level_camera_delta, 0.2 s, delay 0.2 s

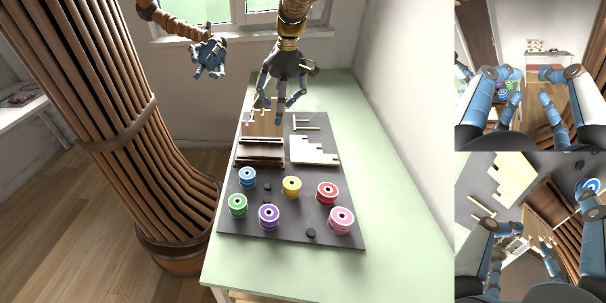R 137 390 677, -9 100 2, -98 -9 18, 46, tips 0 -32 178, 115 0 177, 0 33 179, -116 0 176. L -121 294 822, -18 0 -98, -70 -71 12, 55, tips 0 38 179, 37 0 179, 0 -37 179, -37 0 179. Base. Camera 602, -7 66 75, 99 11 0

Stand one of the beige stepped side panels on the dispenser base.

R497501501499500501485t500507497i500500499m500488495r500500500 L500500500500500500501t500500500i500500500m500500500r500500500 B500500500
